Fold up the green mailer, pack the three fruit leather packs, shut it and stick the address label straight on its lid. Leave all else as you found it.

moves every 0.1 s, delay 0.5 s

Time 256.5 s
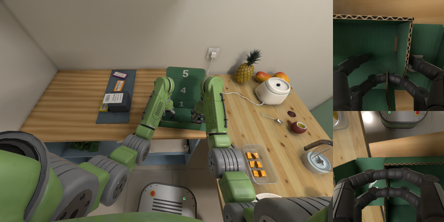C556 R547660345500599490401501511000t518494628i518505628m482505628r482495628e549613276 L497670362500600500401500510064t519539644i518459646m482493636r482508636e469625292 E508556

Lt500483494i500513496
Rr500519487 Lt500484493i500513495
Rt501513492 Lt500485493i500513494
Lt500484492
Lt501484490
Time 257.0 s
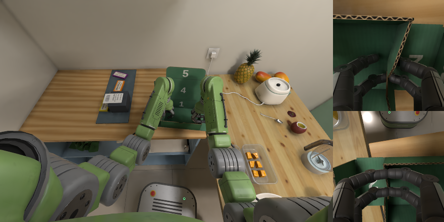C556 R547660346500599490401501511000t518495628i518505628m482506628r482495628e549613276 L497670362500600500401500510015t518509641i518478644m482493636r482508636e469625292 E508556

Ri500480486m500480486 Lt501481484
Lt501480481i500515494
Lt500481482
Rr500520486 Lt500482484i500517493
R500500499
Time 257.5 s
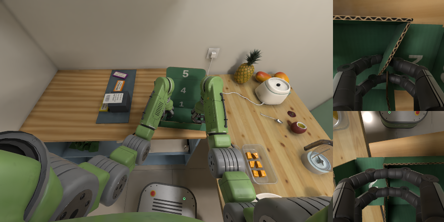C556 R547660346500599490401501511000t519495629i518505629m482505629r482495628e549613276 L497671362500600500401500510000t518497639i518483642m482493636r482508636e469625292 E508556

hold
hold
hold
R500499499
hold
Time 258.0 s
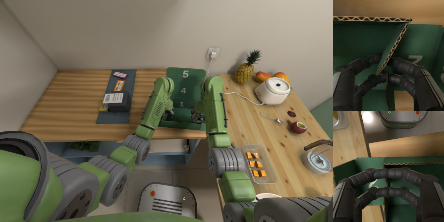C556 R547660346500599490401501511000t519495629i518505629m482505629r482495628e549613276 L497671362500600500401500511000t518495637i518481642m482493636r482508636e469625292 E508556

hold
Rt499512491i500481485m500481485r500519486
Rt499511491
Rt500509492i500484487m500484487r500516488 L500503499
Rt500500496i500496494m500495494r500505494 L501507499501499500500
R502497500t500488501i500511500m500510500r500490500 L501512499502499500500
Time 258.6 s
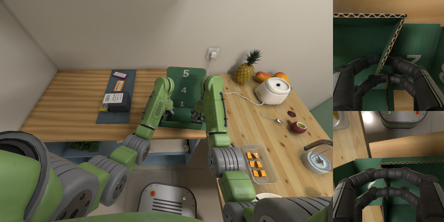C556 R547660346500599489401501511000t519495629i518505629m482505629r482495629e549613277 L497670362500600500401500511000t518494637i518480641m482493636r482507636e469625292 E508556

R507489501501500500500t500483503i500518502m500516502r500484502 L500516499502499500500
R516485506502500500500t500486504i500517504r500484504e506488503 L499518499502500500500
R529488514504500500500t500493501i500510502m500509502r500490502e511490505 L499521500
R541494519505500500500t500499500i500503501m500503501r500497501 L499522500
R546500518505499500500t500501499i500499500 L499520500499499502500
R548503513504499500500t500502500m500499500r500501500
